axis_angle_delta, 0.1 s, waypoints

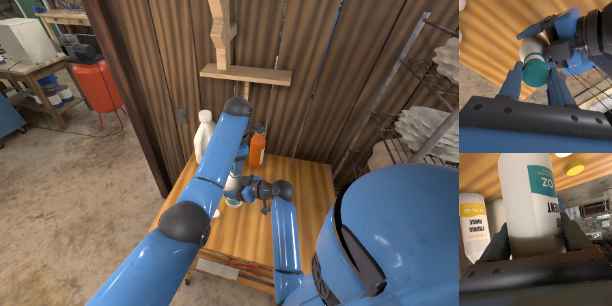R 506 -291 1001, 77 35 -54, -41 91 0, 74. L 495 -294 1130, 0 1 -100, -98 22 0, 40. Camera 102 -42 1641, 62 -36 -69, -50 -86 0

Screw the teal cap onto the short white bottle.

right position: -0.1 0.0 0.1; rotation: 0.08 -1.00 0.03 0.1; gripper: 6.4
left position: 0.0 0.0 -1.5; rotation: -0.74 0.24 -0.63 0.7; gripper: 3.1
